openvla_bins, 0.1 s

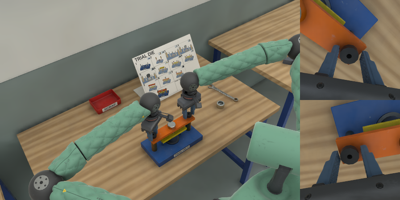R 192 70 1379, 7 73 68, -81 44 -39, 39. L 14 163 1297, 7 73 68, -47 62 -62, 39. Base. Camera 1147, -7 -73 -68

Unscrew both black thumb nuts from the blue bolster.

128 128 128 131 160 157 90 128 127 128 131 161 157 90 128 128 128
